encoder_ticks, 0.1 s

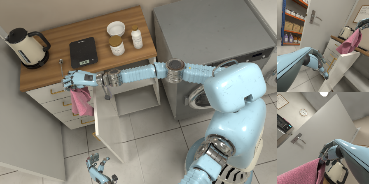R joints 107 11 -62 34 -155 16 -125, 841 224 1030, 54 32 -77, 65 41 63, 0, tips 17 80 125, 25 95 128, 6 95 127, -11 90 122, -27 93 106. L joints 29 103 -54 92 43 28 117, 574 416 804, 19 -84 -51, -97 -25 6, 45, tips 16 -59 127, 25 -120 127, 6 -120 127, -11 -121 122, -28 -123 106. Torso joints 223. Camera 150 448 1954, 35 -35 -87, -84 -52 -13
3265,2171,1341,2436,279,2227,624,0,17,80,125,25,95,128,6,95,127,-11,90,122,-27,93,106,2382,3221,1435,3090,2532,2365,3376,45,16,-59,127,25,-120,127,6,-120,127,-11,-121,122,-28,-123,106,223

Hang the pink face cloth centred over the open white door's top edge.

3217,2231,1317,2575,303,2309,624,0,17,94,120,23,85,124,6,89,125,-11,90,122,-28,94,106,2380,3222,1435,3092,2535,2365,3372,45,16,-58,127,25,-120,127,6,-120,127,-11,-120,122,-28,-124,106,224
